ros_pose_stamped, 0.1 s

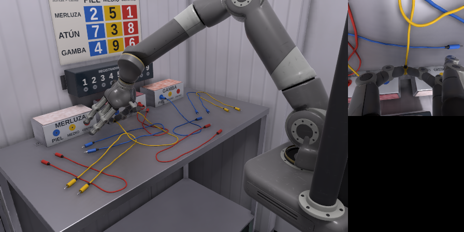R 682 319 49, 43 17 -89, -16 98 11, 5, tips 0 -16 158, 30 105 172, 0 12 160, -30 96 176. Base. Camera -266 682 475, 76 -52 -39, -58 -82 -2
pose: {position: {x: 0.6821, y: 0.3188, z: 0.0492}, orientation: {x: -0.067, y: 0.969, z: 0.072, w: 0.227}}
gripper: {position: 0.0046}
thumb: {thumb_x: 0.0000, thumb_y: -0.0159, thumb_z: 0.1575}
index: {index_x: 0.0303, index_y: 0.1050, index_z: 0.1723}
middle: {middle_x: 0.0000, middle_y: 0.0119, middle_z: 0.1596}
ring: {ring_x: -0.0303, ring_y: 0.0963, ring_z: 0.1759}
base: {forward: 0.0000, left: 0.0000, turn_left: 0.000}

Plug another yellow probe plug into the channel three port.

pose: {position: {x: 0.6827, y: 0.3158, z: 0.0552}, orientation: {x: -0.057, y: 0.966, z: 0.129, w: 0.216}}
gripper: {position: 0.0000}
thumb: {thumb_x: 0.0000, thumb_y: -0.0099, thumb_z: 0.1535}
index: {index_x: 0.0303, index_y: 0.1080, index_z: 0.1704}
middle: {middle_x: 0.0000, middle_y: 0.0019, middle_z: 0.1536}
ring: {ring_x: -0.0303, ring_y: 0.0943, ring_z: 0.1759}
